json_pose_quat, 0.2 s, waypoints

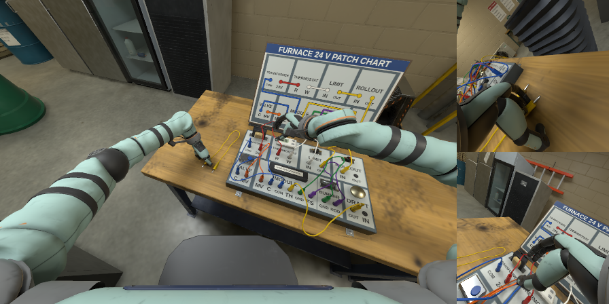R 477 -168 207, 18 35 -92, 98 -6 16, 37, tips 13 15 105, 20 64 105, 5 64 105. L 488 110 -2, 0 0 -100, 63 78 0, 27, tips 13 -12 91, 13 -66 91, 5 -37 63. Base. Head 0 49. Camera 113 -1 587, 59 0 -80, 0 -100 0
{"right": {"position": [0.477, -0.168, 0.207], "rotation": [0.067, -0.704, -0.681, -0.190], "gripper": 0.037, "thumb": [0.013, 0.015, 0.105], "index": [0.020, 0.064, 0.105], "middle": [0.005, 0.064, 0.105]}, "left": {"position": [0.488, 0.110, -0.002], "rotation": [0.000, -0.334, -0.943, 0.000], "gripper": 0.027, "thumb": [0.013, -0.012, 0.091], "index": [0.013, -0.066, 0.091], "middle": [0.005, -0.037, 0.063]}, "base": [0.000, 0.000, 0.000], "head": [0.000, 0.851]}

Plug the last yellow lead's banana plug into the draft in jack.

{"right": {"thumb": [0.013, 0.015, 0.104], "middle": [0.005, 0.065, 0.105]}, "left": {"position": [0.485, 0.107, -0.002], "rotation": [0.000, -0.334, -0.943, -0.001], "gripper": 0.020, "thumb": [0.014, -0.017, 0.091], "index": [0.014, -0.062, 0.092], "middle": [0.005, -0.037, 0.062]}, "head": [0.001, 0.849]}
